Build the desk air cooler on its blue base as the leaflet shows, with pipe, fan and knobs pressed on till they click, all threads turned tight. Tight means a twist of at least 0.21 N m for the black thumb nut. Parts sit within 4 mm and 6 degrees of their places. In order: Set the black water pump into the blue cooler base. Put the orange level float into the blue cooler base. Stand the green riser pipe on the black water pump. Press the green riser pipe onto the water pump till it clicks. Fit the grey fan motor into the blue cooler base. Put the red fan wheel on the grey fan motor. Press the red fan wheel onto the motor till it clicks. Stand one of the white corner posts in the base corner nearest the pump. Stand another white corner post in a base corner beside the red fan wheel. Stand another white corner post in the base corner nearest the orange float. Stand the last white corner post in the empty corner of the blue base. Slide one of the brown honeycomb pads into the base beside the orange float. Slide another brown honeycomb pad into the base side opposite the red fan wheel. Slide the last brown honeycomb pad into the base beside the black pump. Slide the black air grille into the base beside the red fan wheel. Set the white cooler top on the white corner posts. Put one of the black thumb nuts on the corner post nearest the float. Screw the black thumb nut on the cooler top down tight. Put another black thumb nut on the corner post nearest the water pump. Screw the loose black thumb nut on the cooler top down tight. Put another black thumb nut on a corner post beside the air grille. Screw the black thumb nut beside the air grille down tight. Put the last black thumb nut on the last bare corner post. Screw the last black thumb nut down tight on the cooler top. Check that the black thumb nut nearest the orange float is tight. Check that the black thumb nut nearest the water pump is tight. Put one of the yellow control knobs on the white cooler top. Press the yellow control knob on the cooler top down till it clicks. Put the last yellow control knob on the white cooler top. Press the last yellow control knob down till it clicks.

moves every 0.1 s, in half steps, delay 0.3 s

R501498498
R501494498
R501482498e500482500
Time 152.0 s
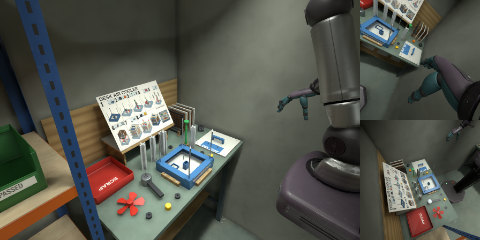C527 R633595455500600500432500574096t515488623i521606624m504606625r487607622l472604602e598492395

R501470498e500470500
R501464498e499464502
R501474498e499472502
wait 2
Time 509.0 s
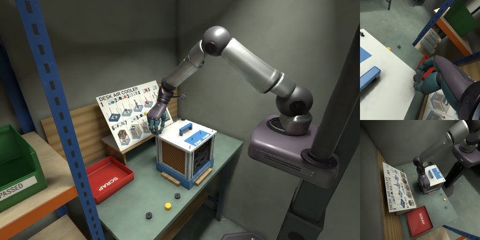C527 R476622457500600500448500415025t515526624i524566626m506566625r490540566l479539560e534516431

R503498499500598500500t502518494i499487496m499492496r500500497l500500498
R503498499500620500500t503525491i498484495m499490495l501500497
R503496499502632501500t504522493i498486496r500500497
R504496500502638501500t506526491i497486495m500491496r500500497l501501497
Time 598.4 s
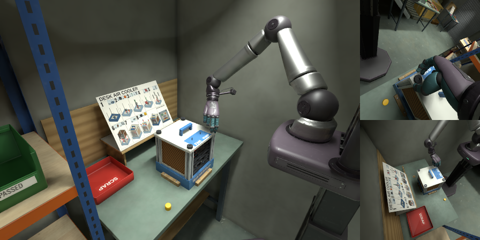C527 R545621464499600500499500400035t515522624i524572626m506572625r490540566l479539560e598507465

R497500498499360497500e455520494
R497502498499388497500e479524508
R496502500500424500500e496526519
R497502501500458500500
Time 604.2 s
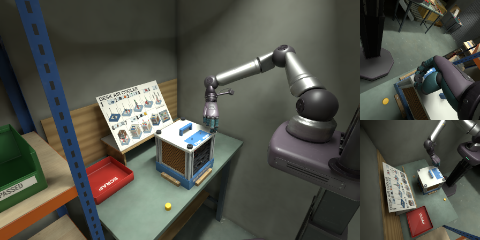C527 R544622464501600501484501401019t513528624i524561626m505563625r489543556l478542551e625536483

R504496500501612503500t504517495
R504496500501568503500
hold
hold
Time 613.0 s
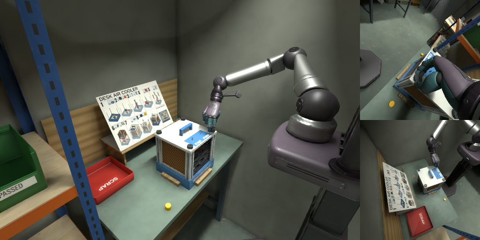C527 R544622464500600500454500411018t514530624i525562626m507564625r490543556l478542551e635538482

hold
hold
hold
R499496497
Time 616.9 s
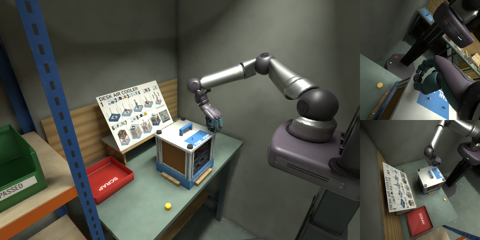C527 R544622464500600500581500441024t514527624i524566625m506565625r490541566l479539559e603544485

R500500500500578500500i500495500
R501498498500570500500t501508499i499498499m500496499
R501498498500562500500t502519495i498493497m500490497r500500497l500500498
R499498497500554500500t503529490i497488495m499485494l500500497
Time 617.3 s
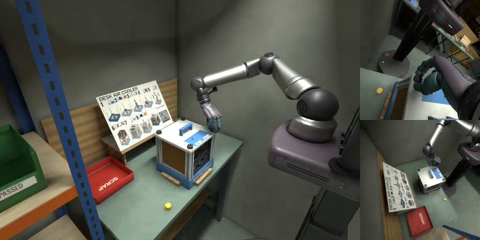C527 R544622464500600500558500418024t514525624i524562625m506564625r490541566l479539559e608544485

R499498497500538500500t504528489i498487495m499484493r500500497e534504502
Rt506530488i498486495m499482492r500500497l501501497
R497498498499510502500i498487495r500500497
Rr500500497l501501498
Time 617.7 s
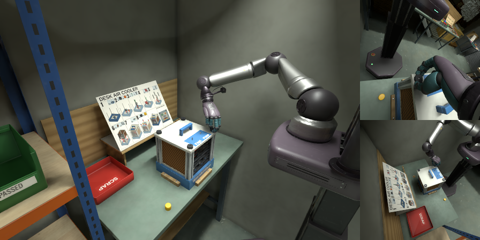C527 R545622464501600500528500404018t513529624i523560625m506564625r490541563l479539557e615544486

Rt508530488i497488495m498481491r500500497l500500498
hold
R499498497502502501500t509530488r500501497l500500498
R499498497502514501500
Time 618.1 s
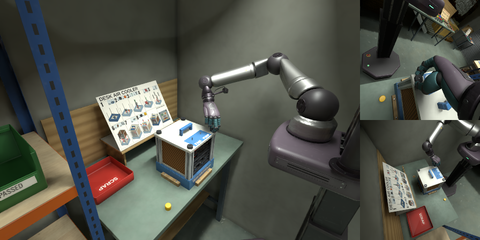C527 R545622464501600499522499402017t512530624i524559624m508565625r490541560l479540554e618545486

R501498498502530501500
R501498498500542500500r499501499l500501499
R501498498500546500500
R498498499500536500500t511530488i497489496m497480491r500501499
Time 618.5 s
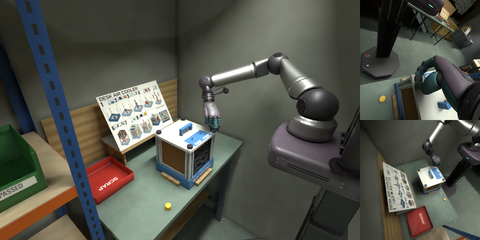C527 R545622464501600500519500402017t512529624i524559624m508565625r490541557l479540552e619544486

R498498499
R498498499t514530487m498479490r500501499l500501500
hold
hold
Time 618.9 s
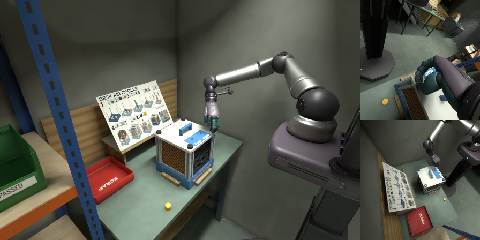C527 R545622464501600499499499400017t510530623i524559624m506565626r490542556l478541551e624543486

hold
R498494499502498501500t508515496i499494498m500489496
R497492498502490501500t499500500i500499500m500499500
R497492498502470501500t500498500i500502500m500502500
R497492498502446501500t500496500i499504500m500504500
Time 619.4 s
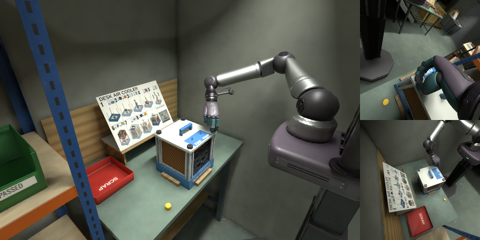C527 R545622464501600499496499400017t510530623i524559625m506565625r490543556l478542551e625543485

R497494498499418502500t502493500i500510500m500507499r500499502l500499501
R499496497500400500500t504493501i499510500r500497503l501498505
R502500497500406500500t504496501i499508500m500502500r500498506l500499503
R502502497500424500500i500503500r500499504l501499505
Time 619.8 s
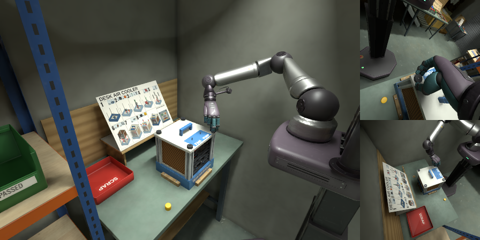C527 R544621464500600500512500401025t510527623i524564625m506569626r490543556l478542551e622543486

R502502497500452500500t502501500i500499500l501499504
Ri500499500r500500502
Rr500500502l500499502
R501500498r500500502
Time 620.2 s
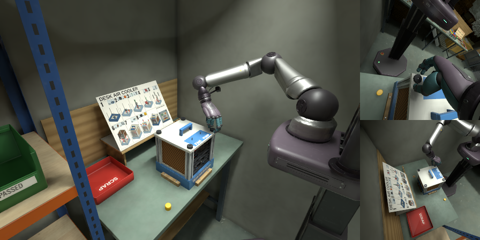C527 R544621464500600500555500416036t514521624i524573625m506572626r490540561l478540556e611544486

Rr500500502l500500501
Rr500500502
Rt500504500i500496500m501494499r500500502
R501500498
R501500498501500498500t500504500i500496500m500494500
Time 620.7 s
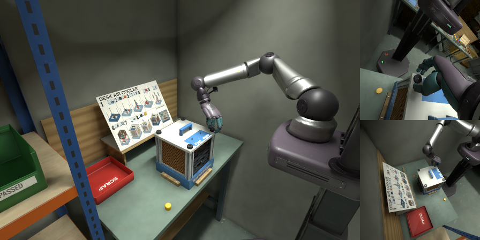C527 R544622464500600500561500421035t515522624i523572625m506572626r490540564l478539559e608544485

Rt500504500i500496500m500495500
R501500498501504498500t500499500i500496500m500495500
R501500498500522500500i500496500m500495500e517508503
R501500498502546501500i500496500m500500499
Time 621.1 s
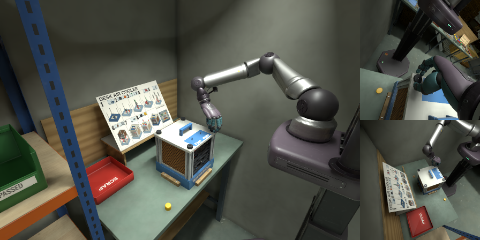C527 R544622464500600500561500421026t515526624i523567625m506566625r490540566l478539559e608544485

R501500498502566501500i500495500m500501499
R500498500502574501500t500501500i501500500m500498499
R500498500500570500500t502518496i499493498m499489497r500500499l501500499
R500498500499564502500t504534487i497485494m499481493r500500497l501500497
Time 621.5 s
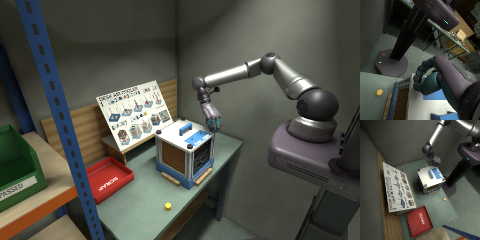C527 R544622464501600500550500414024t515524624i524563625m507564625r490540566l478539559e609544486

R500498500499558502500t506543478i496479490m498476487
R498498499499554502500t506541479m498475486r500500497l501500497
R498498499500540500500t508541479i496479491m497473486r500500497l501500498
Rt510541479m496472486l500500498
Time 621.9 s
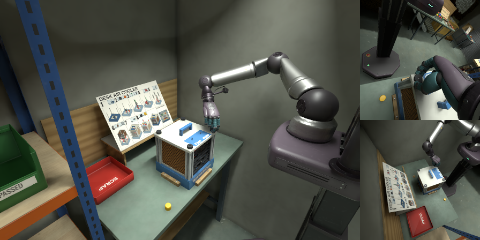C527 R544622464501600500517500401018t514529624i524560625m507564626r490540564l479539558e618544486

Rt513541478m497471485r500500497l500500498
hold
Rt515541478r500501497l500501498
hold
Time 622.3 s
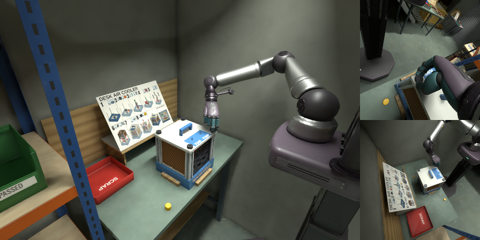C527 R545622464501600500497500400017t508530623i522559625m505564626r490540561l479539555e624543485

Rt512533487i499485494m498478490
Rt504512497i500495498m499492497r500499501l500499500
Rt500499500i499501500m501501500l500499501
Rt499497500i499503500m502504500
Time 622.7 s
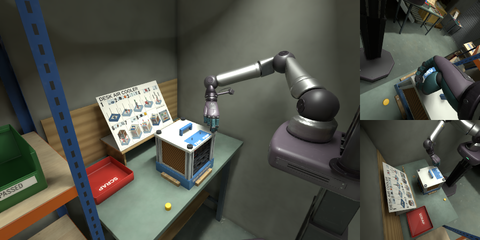C527 R545622464501600499496500400017t509530623i522559625m507565626r490541558l479540553e624542485

Rt499495500i499504500m501505500
Rt503488500i500513500m500510499r500500502l500500503
Rt505491501i499514500
Rt505495501m500504499r500500505
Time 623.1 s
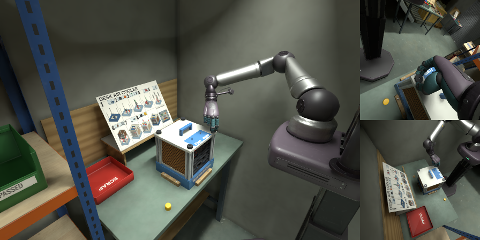C527 R545622464501600500496500400022t508528623i524562625m506568626r491540559l478539553e624542485

Rt503500501i500502500m500499500r500501504l501500502
Rt502501500i501498500
R501494498r500500502l500500502
R498466499r499500502l500500502e504492498
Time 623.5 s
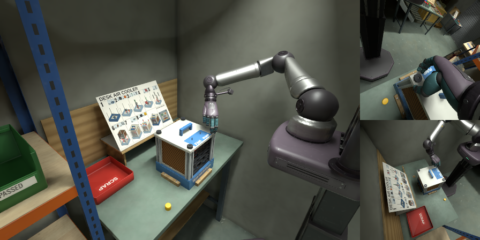C527 R544622464501600500496500400043t513518624i523577625m507576625r491539563l478539556e624542485

R490434505
R465406528
R434396551
R400414577
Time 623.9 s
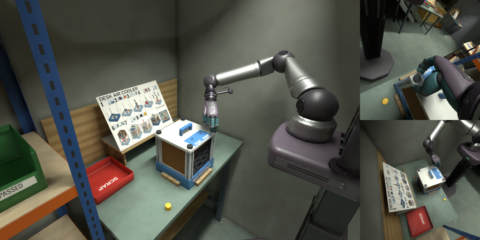C527 R544620464501600500496500400040t515519624i524574625m507574626r490540566l479539559e624542485

R378440595
R365476603
R364508605502500501500
R376548598
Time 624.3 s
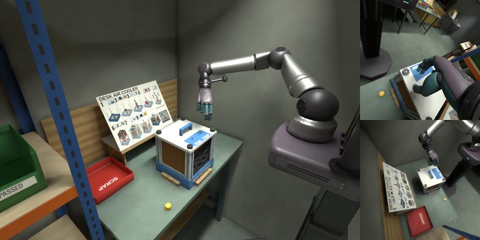C527 R534606473501600500496500400040t515519624i524574625m507574626r490540566l479539559e618538484

R394580583
R427598556
R457596533
R485570514
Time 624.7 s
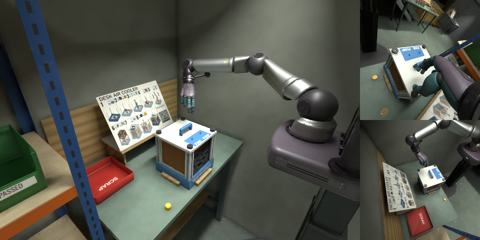C527 R514607489500600499496499400040t515519624i524574625m507574626r490540566l479539559e594545483

R497540505
hold
R503506499
hold
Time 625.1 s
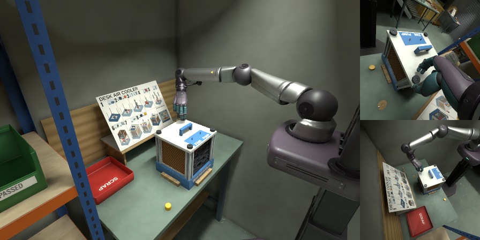C527 R506620494501600500496500400040t515519624i524574625m507574626r490540566l479539559e579556479

hold
R503502499t500504500i500495500m500494500
R503502499499500502500
Rt500504500i500496500m500494499
R502500497t500504500i500496500m500494499
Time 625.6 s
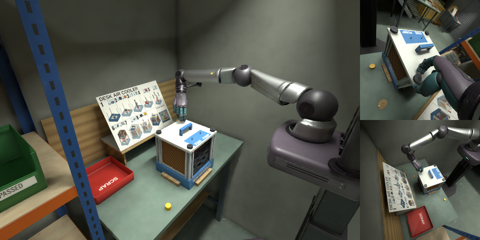C527 R506621494500600500496500400040t515519624i524574625m507574626r490540566l479539559e579557478

Rt500504500i500496500m500495500
R502500497500504500500t500504500i500496500m500496500
R501498498500524500500t500504500i500495500m500495500
R503498499500546500500t500499500i500495500m499500500
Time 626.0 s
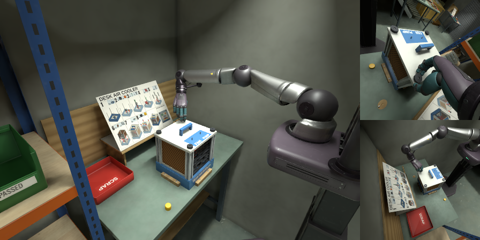C527 R506622495500600500496500400029t515524624i524569625m507567625r490540566l479539559e579558479

R503498499500568500500i500495500m500501500
R504498500500580500500t501509498i499497499m500495498
R503498499499578502500t503526492i498489496m500487495r500500497l500500498
R503498499499570502500t505539483i497482492m499480490l501500497e584488523
